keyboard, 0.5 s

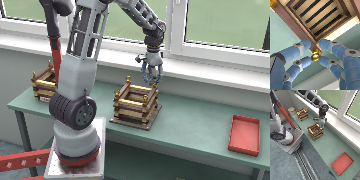R 77 691 1236, -1 100 0, -55 -1 84, 14, tips 19 -15 147, 18 15 147, -18 15 147, -18 -15 147. Base. Camera 1584, 0 52 86, 100 0 0

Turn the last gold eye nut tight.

> d18 f4 s6 k5 q64 j1
